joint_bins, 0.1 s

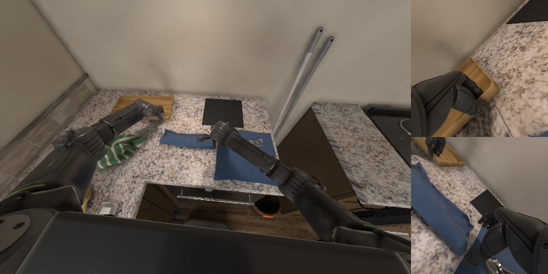R joints 38 16 -60 98 10 -81 55, 518 6 983, 1 0 -100, 99 12 1, 71, tips 12 -3 105, 18 81 106, 3 81 106, -10 81 103, -23 81 89. L joints 57 38 -71 53 55 -35 23, 672 326 935, 4 0 -100, -100 1 -4, 0, tips 13 -33 103, 17 -44 105, 2 -44 104, -11 -43 102, -24 -42 92. Torso joints 882. Base. Head 6 54. Camera 128 9 1542, 58 6 -81, 10 -100 0

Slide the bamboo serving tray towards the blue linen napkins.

128 128 128 128 128 128 128 224 128 128 128 128 128 128 128 128 128 128 128 128 128 128 128 127 129 128 133 123 126 134 0 128 128 128 128 128 128 128 128 128 128 128 128 128 128 128 128 128 128 128 128 128
